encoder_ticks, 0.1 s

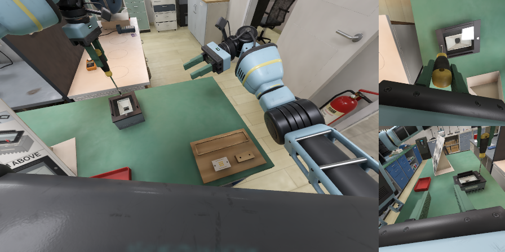R joints 92 0 -29 43 -74 102 -75, 566 27 247, -45 85 -26, 88 47 0, 50. L joints 126 37 -95 53 -83 101 -69, 623 372 239, -1 0 -100, -100 -8 1, 33. Torso joints 446. Base. Head 4 55. Camera 163 5 489, 58 4 -82, 6 -100 0
3090,2051,1722,2536,1210,3208,1198,50,3486,2466,965,2648,1106,3192,1259,33,446,0,0,2048,2090,2671

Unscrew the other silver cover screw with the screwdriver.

3090,2051,1722,2535,1210,3208,1197,50,3478,2461,981,2636,1097,3197,923,0,446,0,0,2048,2089,2670
